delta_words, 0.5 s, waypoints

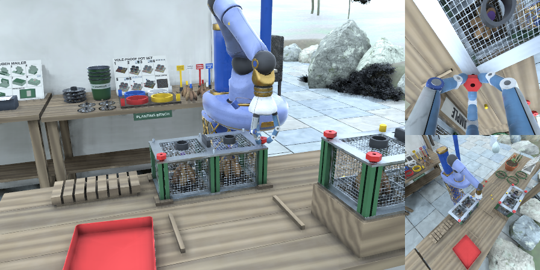R 187 412 1135, 0 100 0, 69 0 73, 23, tips 0 -19 146, 17 10 146, -18 10 146. Base. Camera 584, -1 33 94, 100 3 0

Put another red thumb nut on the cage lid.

R down 8 tipaway 0 close 15t500516492i480488488m521488488
